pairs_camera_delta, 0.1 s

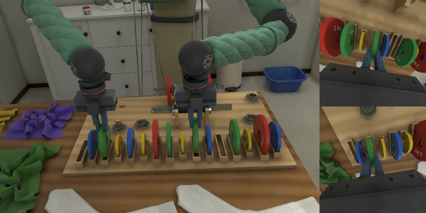R -174 64 834, 7 84 54, 100 -5 -5, 11. L 106 49 818, 7 84 54, 100 -5 -6, 11. Camera 613, -7 -84 -54

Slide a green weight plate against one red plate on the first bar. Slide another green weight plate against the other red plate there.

R: position x=-2 y=-27 z=-17 rotation rx=-0.2 ry=+0.0 rz=+0.0 grip=-11 | L: position x=-2 y=-26 z=-17 rotation rx=-0.1 ry=+0.0 rz=+0.0 grip=-11
